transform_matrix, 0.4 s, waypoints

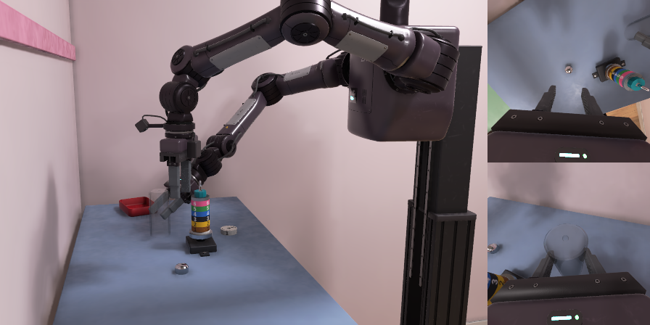R 664 -113 75, 69 44 -58, 54 -84 0, 57. L 598 136 198, 0 0 -100, -38 -93 0, 50. Base. Camera 577 1167 452, -12 -98 -18, -99 12 1
right matrix: 0.487 0.540 0.687 0.664 0.310 -0.842 0.442 -0.113 0.817 -0.002 -0.577 0.075; gripper: 0.057
left matrix: 0.926 -0.377 0.001 0.598 -0.377 -0.926 0.001 0.136 0.000 -0.001 -1.000 0.198; gripper: 0.050
base: 0.000 0.000 0.000

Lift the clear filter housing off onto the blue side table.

right matrix: 0.486 0.539 0.687 0.664 0.310 -0.842 0.441 -0.114 0.817 -0.001 -0.577 0.068; gripper: 0.075
left matrix: 0.368 -0.930 -0.001 0.598 -0.930 -0.368 0.002 0.136 -0.002 0.000 -1.000 0.199
